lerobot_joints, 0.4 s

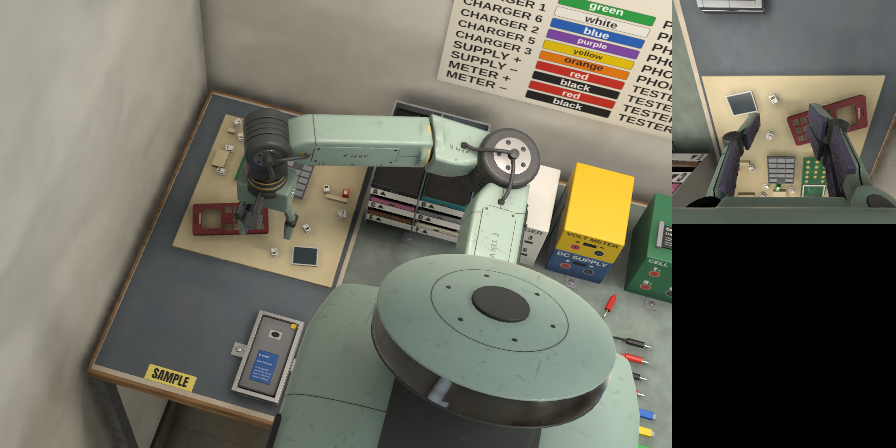R joints 5 101 -78 114 -75 96 -69, 488 348 72, 0 0 -100, 1 100 0, 61. Torso joints 577. Base. Camera -330 93 1525, 50 9 -86, 26 -97 5
{"j1.pos": 5.4, "j2.pos": 100.6, "j3.pos": -78.1, "j4.pos": 113.6, "j5.pos": -75.2, "j6.pos": 96.5, "j7.pos": -69.2, "grip.pos": 51, "t1.pos": 576.6, "forward.pos": 0.0, "left.pos": 0.0, "turn_left.pos": 0.0}

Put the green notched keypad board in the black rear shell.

{"j1.pos": 1.6, "j2.pos": 99.9, "j3.pos": -81.3, "j4.pos": 95.7, "j5.pos": -79.3, "j6.pos": 97.4, "j7.pos": -84.3, "grip.pos": 51, "t1.pos": 576.6, "forward.pos": 0.1, "left.pos": 0.0, "turn_left.pos": 0.0}
